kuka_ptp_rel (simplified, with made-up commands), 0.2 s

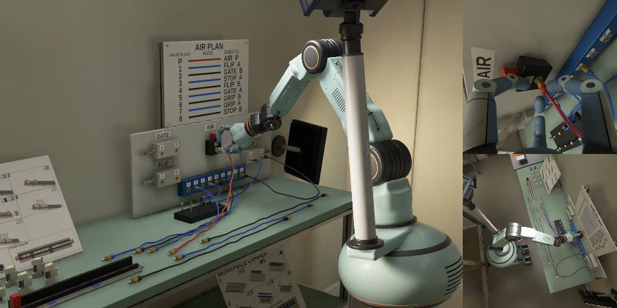R joints 17 28 100 115 24 62, 681 -118 194, 83 12 -54, -56 12 -82, 27, tips 0 -25 135, 17 10 132, -17 10 132. Torso joints 275. Base. Camera -790 1548 659, 63 -74 -21, -76 -65 1

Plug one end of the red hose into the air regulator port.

PTP_REL {A1 -0.08, A2 -4.27, A3 3.96, A4 -5.74, A5 0.93, A6 0.25}
GRIP(26.5)
SET_thumb({thumb_x 0.0, thumb_y 4.4, thumb_z -0.6})
